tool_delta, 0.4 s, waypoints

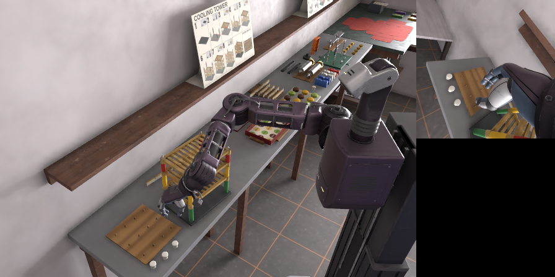R -108 910 779, 0 100 1, -100 0 9, 29, tips 13 19 104, 20 61 105, 5 60 105, -8 34 55, -18 33 50. Base. Camera 1090, 0 61 79, 100 -1 0

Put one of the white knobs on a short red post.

R501501617500501502501t500499500i500500500m500500500r500500500l500500500 B500500500
